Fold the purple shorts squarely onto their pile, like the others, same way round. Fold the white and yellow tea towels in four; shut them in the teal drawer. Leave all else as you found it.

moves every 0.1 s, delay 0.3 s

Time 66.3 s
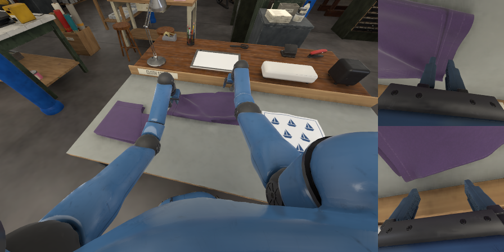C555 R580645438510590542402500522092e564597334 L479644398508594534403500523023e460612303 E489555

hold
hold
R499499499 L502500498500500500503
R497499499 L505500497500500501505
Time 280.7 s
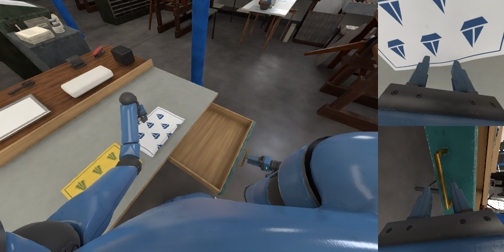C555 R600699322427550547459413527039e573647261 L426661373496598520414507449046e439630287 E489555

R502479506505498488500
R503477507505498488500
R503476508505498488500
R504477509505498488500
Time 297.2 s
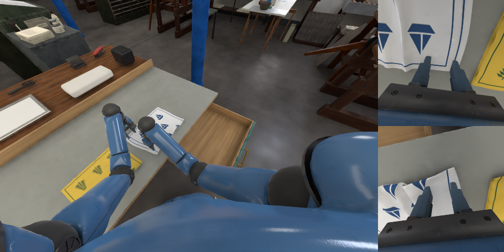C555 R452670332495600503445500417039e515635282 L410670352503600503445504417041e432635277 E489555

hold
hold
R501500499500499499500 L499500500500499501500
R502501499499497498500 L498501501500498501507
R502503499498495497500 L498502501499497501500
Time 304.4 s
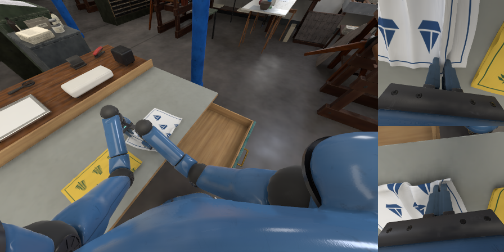C555 R453671331502600508452508412002e513636280 L408671352504600507449508414011e431636276 E489555

R505484507507499497500 L505484507506500496500
R505486507506500498500 L505486507505500497500
R504489505505500499500 L504489506504500498500
R502493504503500499500 L503492504503500498500
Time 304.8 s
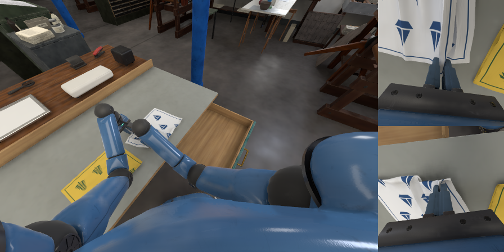C555 R454663333505598520453520414002e512635280 L410663354510598516450519415012e430636275 E489555

R501496502502500499500 L501495503502500499500
R501498501
hold
hold
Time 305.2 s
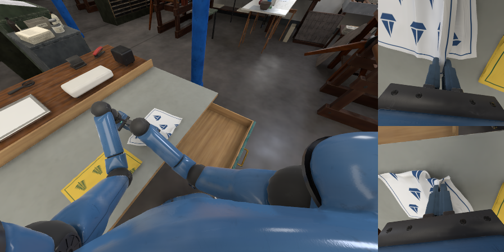C555 R456658336507596527454527415002e512635279 L412658356514597522451526417012e429635276 E489555

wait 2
R500501499 L500501499
R499502498499500500500 L499502498
R498504495498500501500 L498504496499500500500
R497506494498500501500 L497506494498500501500
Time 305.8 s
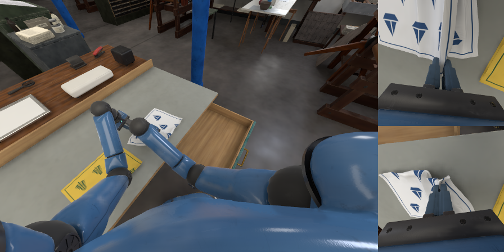C555 R456657336508596528454528416002e512635279 L412658357514596523451527417012e429635276 E489555

R496509492498500501500 L496509493498500502500
R495510491497500501500 L495510492498500502500
R496510491496500501500 L495511492497500502500
R497509492496500502500 L496510493497500502500
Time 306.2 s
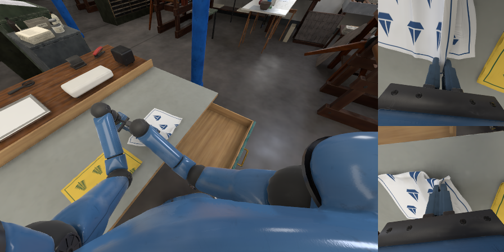C555 R455659334507596525454526415002e512635279 L411659355514597521451525417012e430636275 E489555

R497509493497500502500 L497509495497500502500
R498509494497500501500 L498509496497500502500
R499509495496501501500 L499509497497500502500
R499508497495501502500 L498508498497500503500
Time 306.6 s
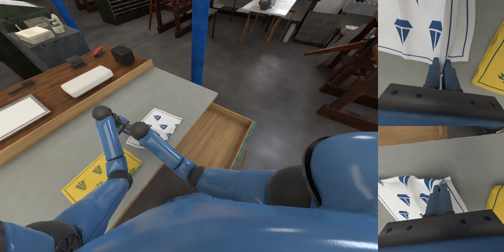C555 R453664330504598520453520414002e513636278 L409665352510598517450520416012e430637273 E489555

R500508497495500502500 L498507498496500503500
R500508497496500502500 L499507498496500502500
R500507497496500502500 L499507499496500502500
R500507497496500502500 L499506499496500503500
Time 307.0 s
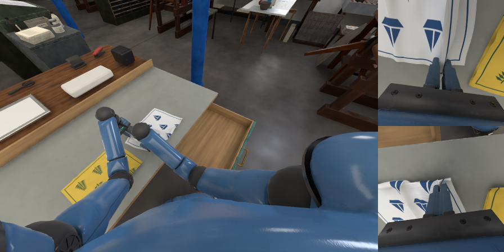C555 R452668329502599514452513413002e514636278 L408669350507599512450514415012e431637273 E489555

R500507497495500502500 L499505499496500503500
R500506497495500501500 L499506499496500502500
R501504498496500501500 L499505499497500502500
R501503498497500501500 L499503499498500502500
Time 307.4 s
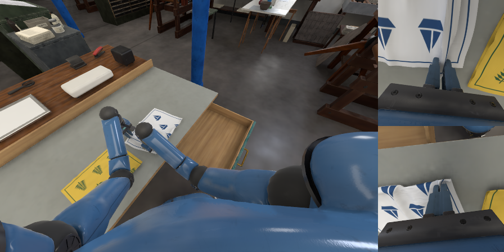C555 R452672327499600508452506412002e515637278 L408672350503600505449506414011e431637275 E489555

R501503499 L499501499
R501502499499500500500 L499501500499500501500
hold
hold
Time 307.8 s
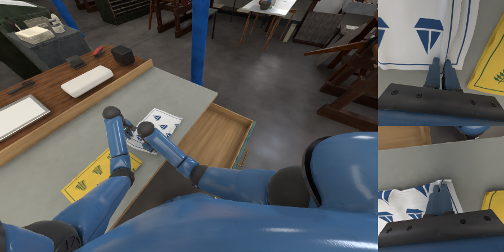C555 R452674327497600502452500412002e516637279 L407674349501600501449501414011e432636276 E489555

hold
L501499499501498500500
L503500499501497500510
L503501499500497500500
L502501498500497500508
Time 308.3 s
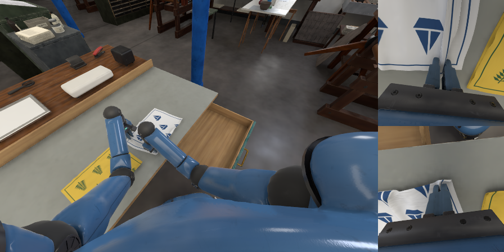C555 R452674326497600502452500412002e516637279 L407674349500600500449500414011e432636276 E489555

L500500497
L499500497500499500505
L498499496
R500499500 L498499495500500500514
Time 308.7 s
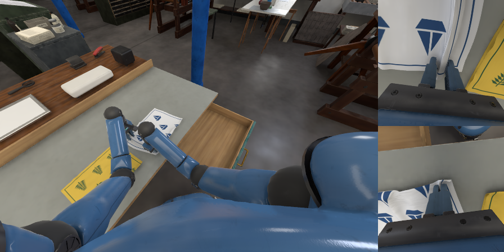C555 R452674326497600501452500412002e516637279 L408674349500600500453500412021e432637275 E489555

L498500495
L498500495500500500520
L498500495
L498500496500500500507
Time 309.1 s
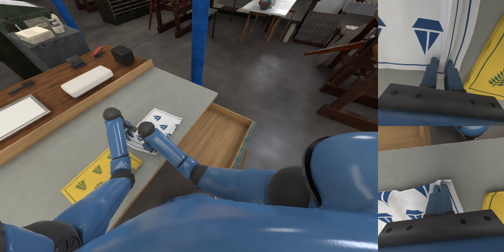C555 R452674326497600502452500412002e516637279 L408674347500600500454500411020e432637274 E489555

L498500497
L499500497
hold
hold
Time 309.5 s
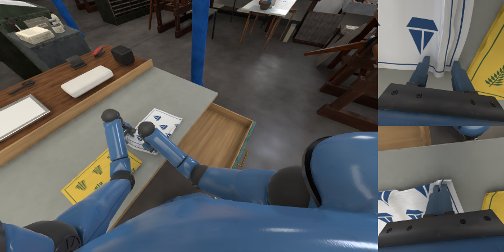C555 R452674326497600502452500412002e516637279 L407674345500600500454500411046e432638273 E489555

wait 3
L500500500501500500500
L501501501501500499497
L501502501
L501501501501501500497
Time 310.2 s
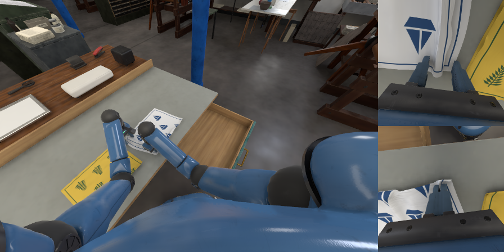C555 R452674326497600502452500412002e516637279 L406675344500600500454500411047e432638272 E489555

hold
hold
L500500500
hold
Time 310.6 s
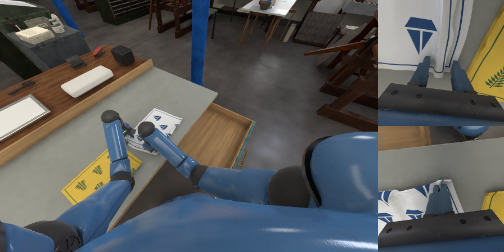C555 R452674326497600502452500412002e516637279 L407675345501600502453502412044e432639272 E489555

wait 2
L500500500
L500501500
L500502500
L500503500
L500504500
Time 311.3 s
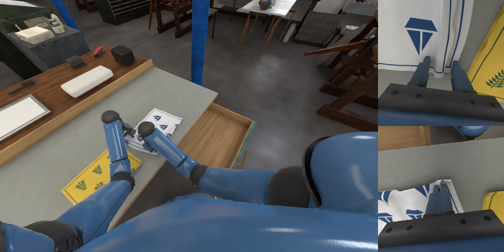C555 R452674326497600502452500412002e516637279 L407676345501600502453502412044e432639271 E489555

hold
L500503500
hold
hold
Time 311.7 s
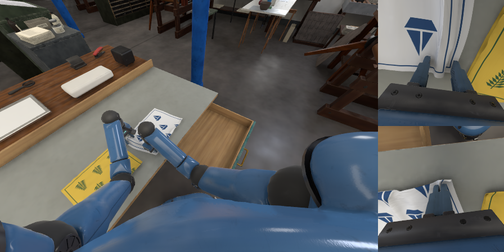C555 R452674327497600502452500412002e515637280 L406676345500600502453502412044e432639272 E489555

hold
hold
hold
L500503500500500499496
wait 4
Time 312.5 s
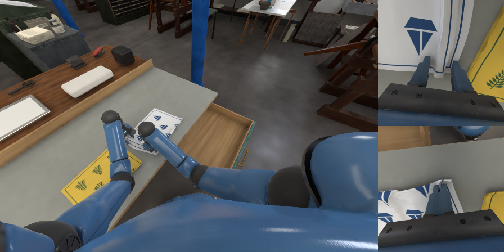C555 R452674327497600502452500412002e516637280 L406676345501600502453502412044e432639272 E489555

hold
L500503500500500500495
L501503501
L502503502500500500495
L502503503
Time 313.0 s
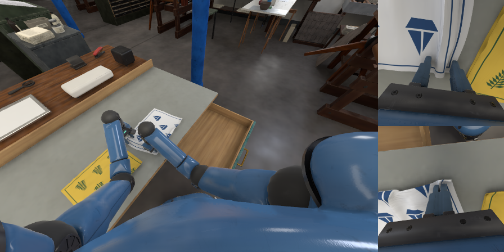C555 R452674327497600502452500412002e516637280 L406676345501600502453502412040e432639272 E489555

L501503502500500500495
L501503502
L502503502500500500496
L502503502
